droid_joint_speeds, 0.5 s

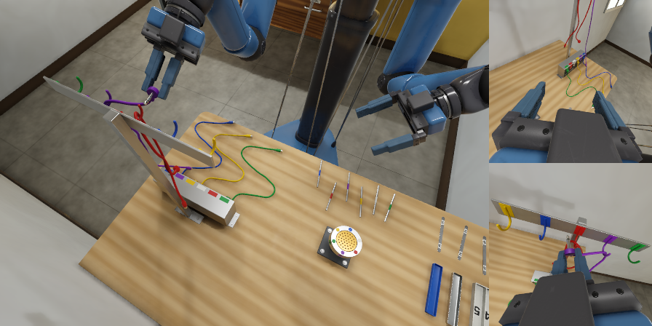R joints -10 34 117 -4 -93 -25, 684 -128 523, 85 8 -52, 32 -87 39, 18. L joints 36 2 136 66 -109 -45, 440 236 394, 55 -66 -50, -77 -64 0, 94. Torso joints 753. Base. Camera 858 198 831, -39 -30 -87, -57 82 -3

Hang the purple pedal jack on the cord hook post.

[-0.37, -0.56, 0.28, -0.33, 0.29, -0.33, 1.00, -0.01, 0.00, 0.00, -0.01, 0.00, 0.00, 0.00, 0.000, 0.000, 0.000, 0.000]
